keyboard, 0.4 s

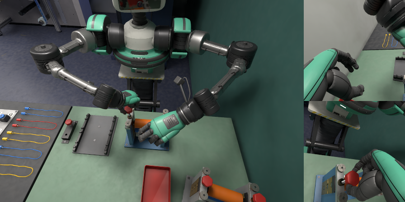R -98 563 407, -1 100 0, 56 1 83, 18, tips 15 24 124, 15 69 125, 6 45 63, -10 43 56, -22 42 50. L -4 495 252, -40 91 8, 78 30 54, 38, tips 15 -20 125, 24 -73 125, 6 -74 125, -10 -40 66, -22 -39 60. Base. Camera 849, 1 78 62, 100 -1 0

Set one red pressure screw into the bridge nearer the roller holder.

R> f5 x15
